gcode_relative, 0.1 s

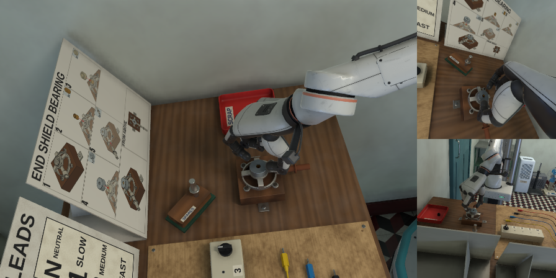R 730 -7 73, 1 0 -100, 88 -47 1, 22, tips 24 36 156, 24 95 157, 9 63 91, -14 60 81, -31 58 73. Base. Camera 686 548 835, 16 -63 -76, -99 -9 -14

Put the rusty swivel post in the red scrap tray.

G91 G1 X-6.5 Y-0.7 Z3.4 A0.0 B0.0 C-3.2 S20.4
M100 (middle) 0.0 -0.6 2.9
M100 (ring) 0.2 -1.4 3.2
M100 (little) 0.3 -1.0 2.3
